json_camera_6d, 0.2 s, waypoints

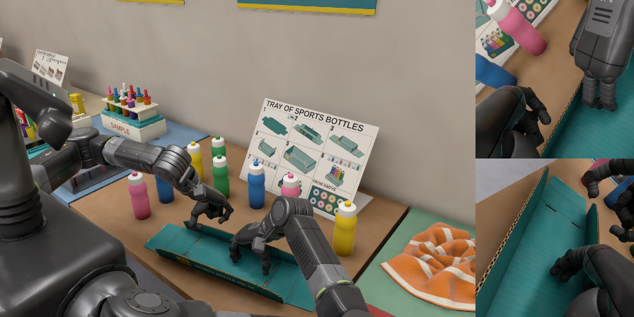R 33 266 931, 4 88 48, -80 -26 54, 74, tips 15 3 124, 24 91 126, 6 91 125, -10 40 64, -21 39 58. L -72 181 968, -9 91 39, -83 15 -53, 30, tips 16 -15 107, 16 -78 108, 6 -44 74, -10 -40 66, -21 -39 60. Base. Camera 699, -4 -88 -48
{"right": {"position": [0.033, 0.266, 0.931], "rotation": [-0.600, 0.406, -0.690, -0.799, -0.258, 0.543], "gripper": 0.074, "thumb": [0.015, 0.003, 0.124], "index": [0.024, 0.091, 0.126], "middle": [0.006, 0.091, 0.125], "ring": [-0.010, 0.040, 0.064], "little": [-0.021, 0.039, 0.058]}, "left": {"position": [-0.072, 0.181, 0.968], "rotation": [0.549, 0.375, -0.747, -0.832, 0.151, -0.534], "gripper": 0.030, "thumb": [0.016, -0.015, 0.107], "index": [0.016, -0.078, 0.108], "middle": [0.006, -0.044, 0.074], "ring": [-0.010, -0.040, 0.066], "little": [-0.021, -0.039, 0.060]}, "base": [0.000, 0.000, 0.000]}

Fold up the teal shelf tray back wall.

{"right": {"position": [0.026, 0.259, 0.919], "rotation": [-0.572, 0.403, -0.714, -0.820, -0.248, 0.516], "gripper": 0.077, "thumb": [0.015, 0.001, 0.124], "index": [0.024, 0.093, 0.126], "middle": [0.006, 0.093, 0.125], "ring": [-0.010, 0.040, 0.066], "little": [-0.021, 0.039, 0.059]}, "left": {"position": [-0.072, 0.182, 0.968], "rotation": [0.548, 0.374, -0.748, -0.832, 0.153, -0.534], "gripper": 0.030, "thumb": [0.016, -0.015, 0.108], "index": [0.016, -0.078, 0.108], "middle": [0.007, -0.044, 0.075], "ring": [-0.010, -0.040, 0.065], "little": [-0.021, -0.039, 0.059]}, "base": [0.000, 0.000, 0.000]}
